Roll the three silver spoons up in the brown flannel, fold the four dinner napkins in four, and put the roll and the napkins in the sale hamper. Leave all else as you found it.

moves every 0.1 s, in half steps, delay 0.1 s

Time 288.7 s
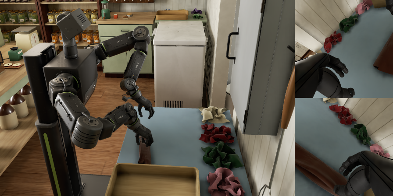C528 R491711531486599500599514499028t512519605i520560605m505560605r492534556l482534549e444645463 L494707589500600500404500526033t512483604i520438605m506438606r492466555l482467550e490613649

R509496511 L515496524e488510548
L508498513
R500498502
hold
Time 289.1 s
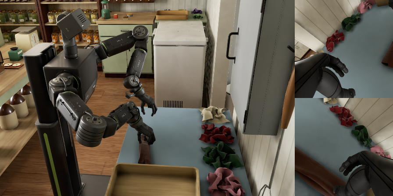C528 R493710533486599500599514499030t512518605i520560605m505561605r492534556l482534549e447645465 L497706594500600500404500528035t513485604i520437605m506437606r492466555l482467550e488615658

hold
R501500506501500506500t501499500i500501500m500501500
R506502511500498512500t501498500i500502500m500502500
R508504517501498520500
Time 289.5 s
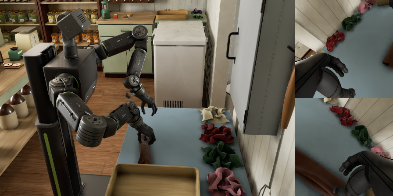C528 R493710533485599500599515499030t513518605i520561605m506561605r492534556l482534549e447645465 L498706594500600500404500528035t513485604i520437605m506437606r492466555l482467550e488615659

R511506521499498526500t500498500i500502500m500502500
R511508525500498530500i500502500
R512508527500500532500t500498500i500502500m500502500e547486536
R512510527500500532500e548488540
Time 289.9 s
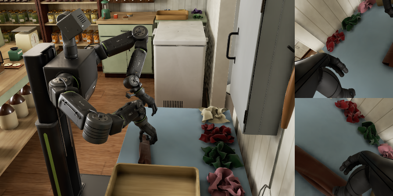C528 R494711536472596500596528500035t513516605i520563605m506563605r492534556l482534549e452644469 L498706594500600500404500528035t513485604i520437605m506437606r492466555l482467550e488615659

R512512527500500532500t500498500i500502500m500502500e548484542
R512512527500498532500t500498500e546484542
R512514527502498530500t500498500i500502500m500502500e544486545
R511514523502498528500t500498500e540488543
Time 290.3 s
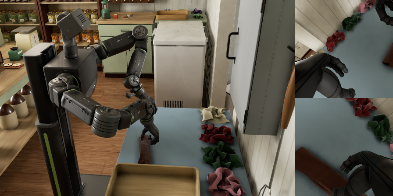C528 R496713540455589500589545500039t513514605i520565605m506565605r492534556l482534549e459642475 L498706594500600500404500528035t513485604i520437605m506437606r492466555l482467550e488615658

R509514519501500524500t500498500i500502500m500502500e536492542
R506514515500500518500t500498500e529496535
R504514512500500512500
R501516506
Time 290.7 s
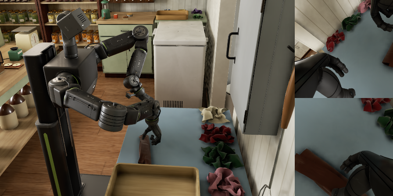C528 R497715543444583500583556501043t513512605i520567605m506567605r492534556l482534549e464640481 L498706594500600500404500528035t513485604i520437605m506437606r492466555l482467550e488615658

R497516504
R494520501
R492520501500500500500
R492518499
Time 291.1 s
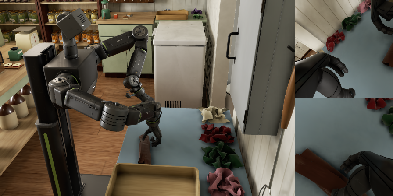C528 R497718544443582500582557501043t512511605i520567605m506567605r492534556l482534549e465641482 L498706594500600500404500528035t513485604i520437605m506437606r492466555l482467550e488615658

R490514499
R488510500
R484504500
R482500500
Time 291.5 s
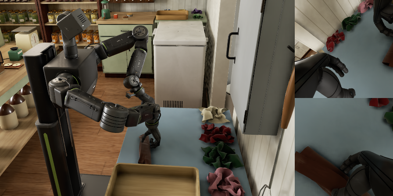C528 R495720544443582500582557501043t512511605i520567605m506567605r492534556l482534549e465643482 L498706594500600500404500528035t513485604i520437605m506437606r492466555l482467550e488615658

R480498501
R480498501
R478496501
R480494501
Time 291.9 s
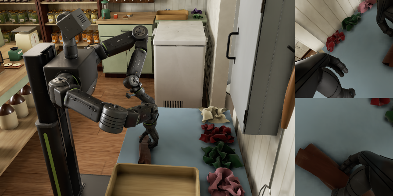C528 R493720544443582500582557501043t512511605i520567605m506567605r492534556l482534549e464643481 L498706594500600500404500528035t513485604i520437605m506437606r492466555l482467550e488615658

R480492501500500498500
R482490500
R482488500499500496500
R484488500501500496500
